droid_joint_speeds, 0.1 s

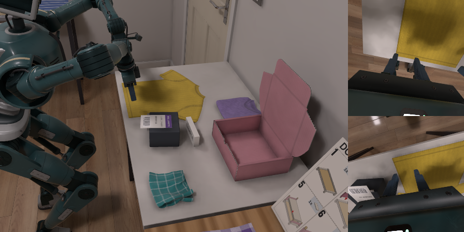R joints 124 32 -118 117 -76 69 -102, 406 -110 88, 14 -1 -99, 1 100 -1, 43. L joints 108 32 -99 115 96 -83 83, 403 83 92, 14 0 -99, 0 -100 0, 42. Torso joints 251. Base. Camera 294 -1206 830, 20 76 -61, 97 -23 3

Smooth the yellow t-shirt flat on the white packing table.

[-0.29, -0.11, -0.14, -0.26, -0.04, -0.14, -0.16, 0.63, -0.28, -0.12, -0.12, -0.28, -0.06, 0.13, -0.17, 0.64, -0.001, 0.000, 0.000, 0.00]
